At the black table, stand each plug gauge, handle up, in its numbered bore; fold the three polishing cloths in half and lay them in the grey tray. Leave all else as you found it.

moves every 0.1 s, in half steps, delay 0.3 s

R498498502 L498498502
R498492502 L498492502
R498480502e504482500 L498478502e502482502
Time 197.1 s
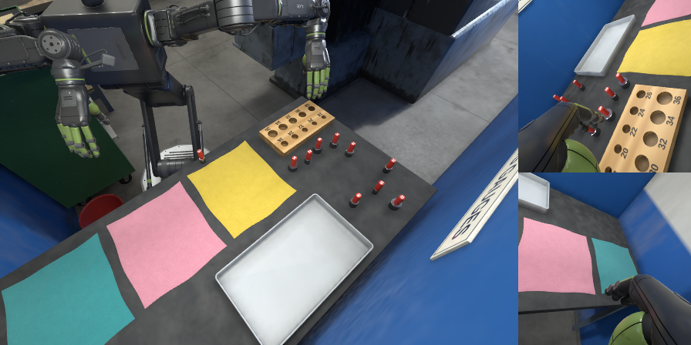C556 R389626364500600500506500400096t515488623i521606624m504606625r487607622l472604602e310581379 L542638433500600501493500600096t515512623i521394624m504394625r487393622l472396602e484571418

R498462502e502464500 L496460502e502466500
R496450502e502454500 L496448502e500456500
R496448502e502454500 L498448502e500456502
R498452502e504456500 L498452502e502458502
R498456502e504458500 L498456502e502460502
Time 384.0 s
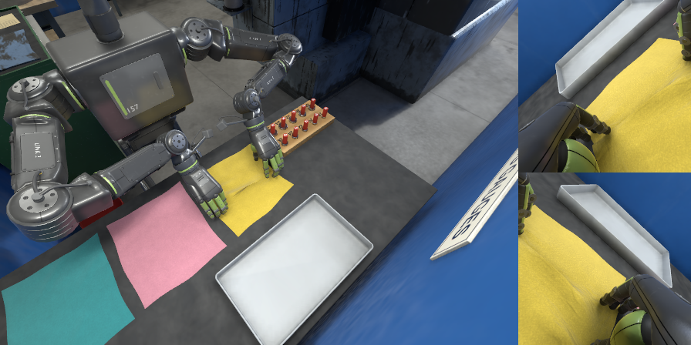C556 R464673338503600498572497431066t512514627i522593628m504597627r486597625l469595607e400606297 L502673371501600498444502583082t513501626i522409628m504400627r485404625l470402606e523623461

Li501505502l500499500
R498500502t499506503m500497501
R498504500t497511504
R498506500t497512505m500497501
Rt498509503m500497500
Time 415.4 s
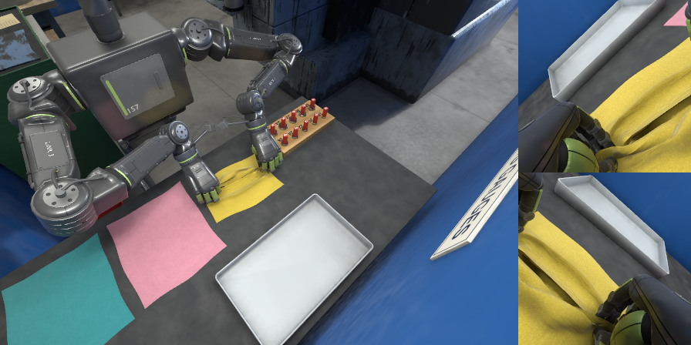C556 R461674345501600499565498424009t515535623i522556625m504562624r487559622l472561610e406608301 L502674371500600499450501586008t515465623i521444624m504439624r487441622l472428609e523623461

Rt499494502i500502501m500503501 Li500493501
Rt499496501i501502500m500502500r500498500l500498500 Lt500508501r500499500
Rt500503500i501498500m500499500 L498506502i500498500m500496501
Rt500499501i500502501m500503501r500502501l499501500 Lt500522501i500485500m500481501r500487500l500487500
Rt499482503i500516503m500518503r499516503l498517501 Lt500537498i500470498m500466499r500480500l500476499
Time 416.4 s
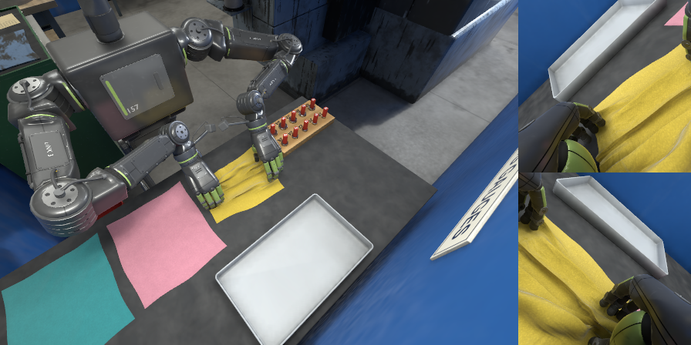C556 R462673344502600498564498423052t515521626i521591628m504584628r487588625l470588610e406608301 L502674371500600500450500586096t515507624i521394623m504397624r487408623l471405607e523623461

Rt500496498m500510498 L498502500t497489504i500505502m499510504
Rt499508503l499505497 L498504500t498486506m499511503
R498504498t500512505l499504498 L496506500i501505502m499512503
R498504500m500503500 L496508502t500494502m500512503
R498504500 Lt500493502i501504501m500513503
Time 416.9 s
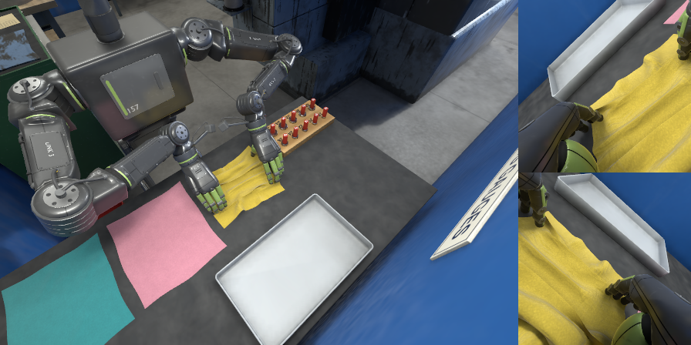C556 R461674345501600499564498423096t515477618i521606624m504608624r488607621l473601604e406608301 L502675371500600499450501586096t516518621i521392623m504384623r487393621l473398603e523624461

Rt500503501m500502501 Lt500492503i501504501m500514503
R500506498m500501501 L496506502t500492503m500514503
Rt500504501m500500501 Lt500492503m500515503
R498506498 Lt500492503m500515503
Rm501500501 Lt500492502i500501500
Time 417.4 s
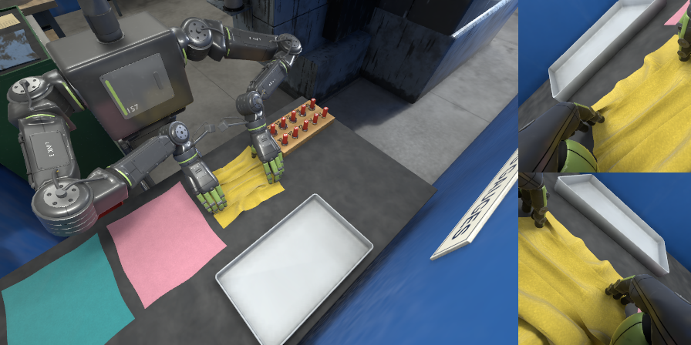C556 R461674345501600498564498423096t515486622i521606624m504609625r488607621l472604602e407608301 L502675370501600499450502586096t515516622i521395624m504389624r487393621l472397603e523624461

R498504496t500504501m501499501 Lm501515502
Rt500504501 L498508504i500498499
R498506498t500504501m501499501 Lm501515502
Rt501504501m501499501
Rt501504501 L496506502i500499500m500514502
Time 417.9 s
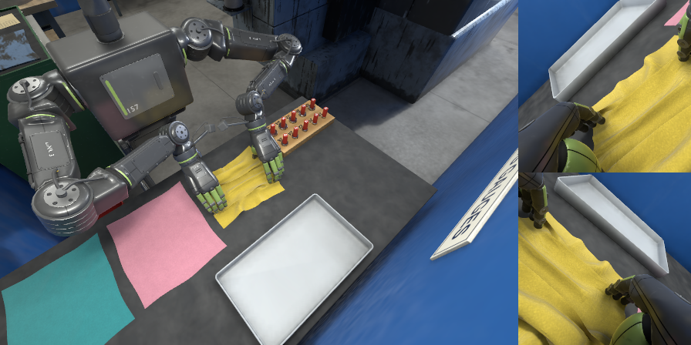C556 R461674345501600498564498423096t515488622i521606624m504608625r488607622l472604602e407608301 L502675370501600499450502586096t515512622i521397625m504392625r487393621l472397603e523624461

R498504500t501504501
Rm501498501 Lt499496501
Rt500502500 L496508504t499499500
R498506500 Lt499501500m500511502
Rt500501500m501498500 Lt499503499
Rm501498500 Lt499505498
R498504500 Lt499506497m500510501
Lt500504498m500509501
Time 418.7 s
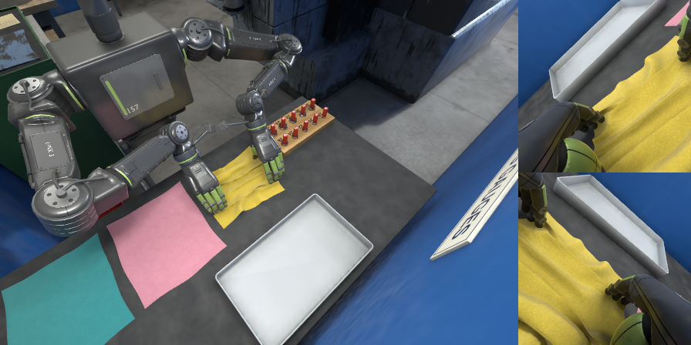C556 R461674345501600498564497423096t515491623i521606624m504607626r488607622l472604602e407608301 L502674370501600499450502586096t515511623i522395624m504395626r487393621l472397603e523624461

Rm500497500 Lt501499501
R498506500m500497501 Lt501497502m500508501
Lt501497502
R496504502 Lt500498501
L496506504t500498501m500508501
R496506500
Rt501501500 Lt500497501
L496508504m500508502
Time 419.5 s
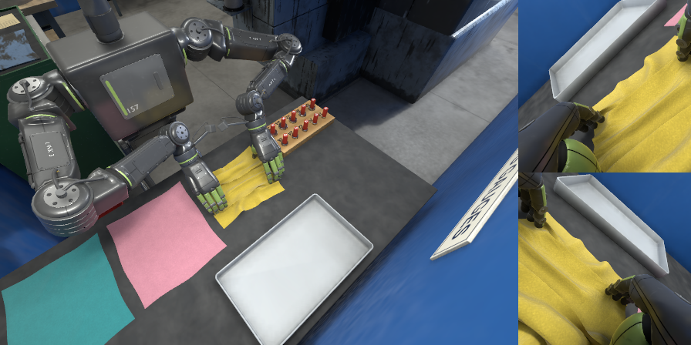C556 R461674345501600498564498423096t515491623i521606624m504607625r488607622l472604602e407608301 L502674370501600498450502587096t515514622i522395624m504395625r487393621l472397603e523624461

Lm500507502
Rt501502501m501497502
Rm501496502
Lt501497500
Lt501498500
Rt500501500 Lt500499500m500507501
Lt500501499
R498506502 Lt500504498
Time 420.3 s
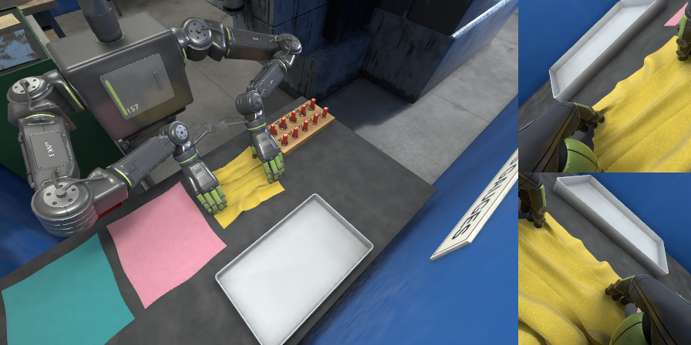C556 R461674345502600498564497423096t516491623i521606624m504607626r488607622l472604602e407608301 L502674371501600498450502587096t515512622i522395624m504394626r487393621l472397603e523624461

hold
Rm501496500 Lt500503500
Lt500499502
Lt500498502m500506501
Lt500497501
Lt500497501
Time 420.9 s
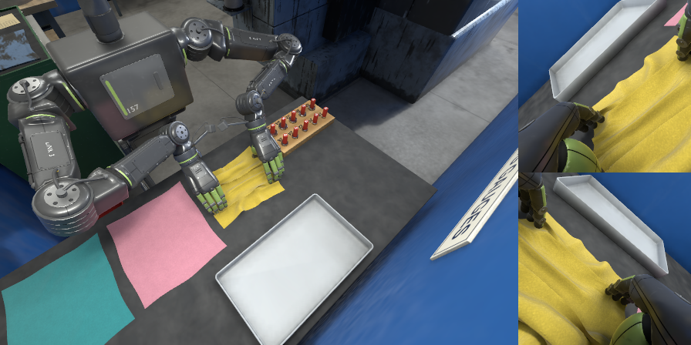C556 R461674345501600498564497423096t515491623i521606624m504607625r488607622l472604602e407608301 L502675370501600498450502587096t515515621i522395624m504394625r487393621l472397603e523624461

L498506502t500496501
hold
Lt501496501
hold
Rm501495501
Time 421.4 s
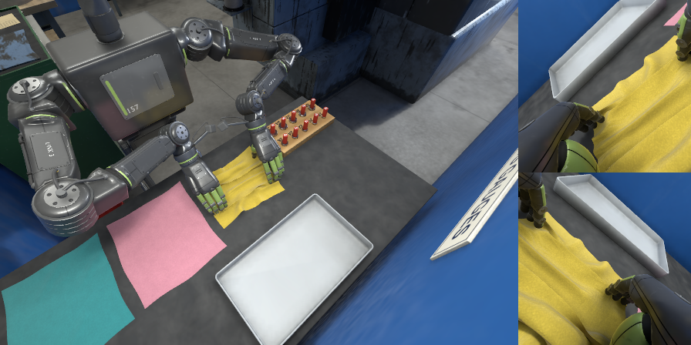C556 R461674345501600498564498423096t515491623i521606624m504607625r488607622l472604602e407608301 L502675370501600499450502587096t515513622i522395624m504394625r487393621l472397603e523624461

Rt501501500m501495502 Lm500505502
Lt500498501
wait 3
Lt500499500
hold
Lm500504501
Lt500499500
hold
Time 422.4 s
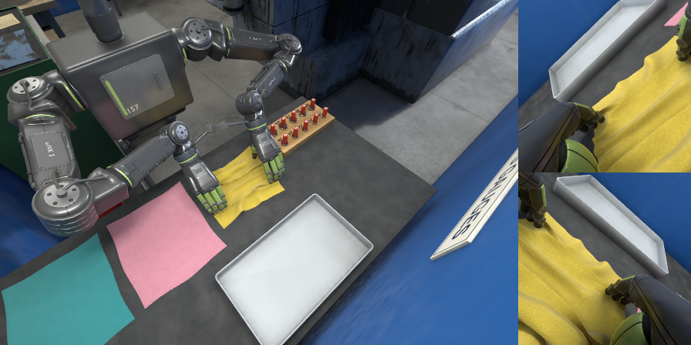C556 R461674345501600498564497423096t516491623i521606624m504607625r488607622l472604602e407608301 L502674370501600499450502587096t515511623i522395624m504394626r487393621l472397603e523624461

Lt500498500
hold
Lt501496500
hold
Lm500504500
hold
R496502500 L498504502
R496498500 L498500502t500499501m500504501
R498490502502498502500m500495501 L498492502
R498478502502496502500t499498500 L496482502
R500468498502496500500t499497500m500500499 L498470498t499502500m500502501
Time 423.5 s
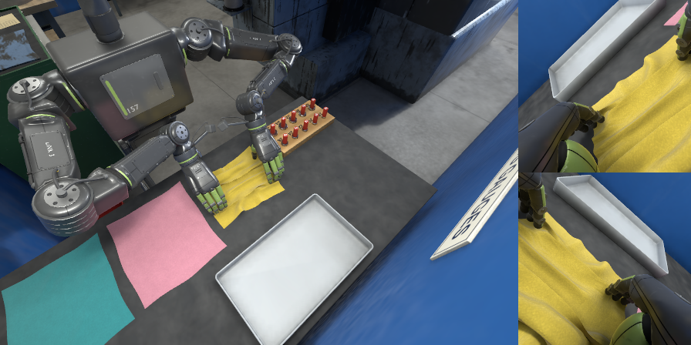C556 R461674345501600498564497423096t516491623i521606624m504606626r488607622l472604602e407608301 L502675371501600499450501587096t516509622i522395624m504394625r487393621l472397603e523624461

R502466490502494500500t499497500m500504499 L500466492t499503500m500497500
R504472486 L502470490t499504499
Lt500502500m500497499
L500494498
R498498500 L498498500
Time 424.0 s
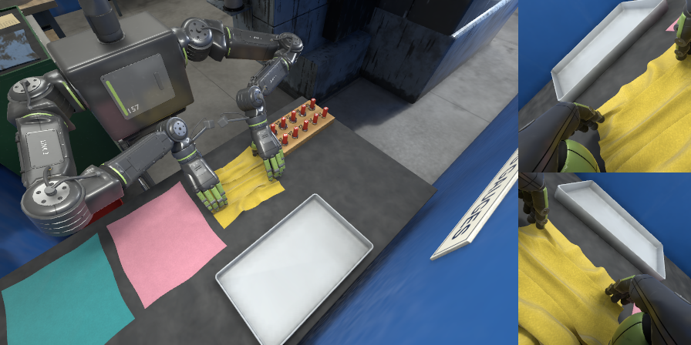C556 R462668344500600499567499426096t515488623i521606624m505603626r488607622l472604602e405604299 L502669370500600500450500586096t515510623i522395624m504397626r487393621l472397603e524622460

hold
R496498500
Rt500506502i500495502m499497500r500496500l500498501 Lt500497501i499504501m500504500r500504500l500503502
R502494488498498498500t500518502i500483502m499489500r500488500l500491505 L502492488498498500500t500489501i499517501m500512500r500513500l500510505
R511488474498494496500t500516501i500484501m500489500r500488500l500492504 L509484476496498498500m500513500
R515490466498494496500t500511500m500489500r500488500l500493503 L513484468498498498500t500487500i500513500m500512500r500512500l500510504
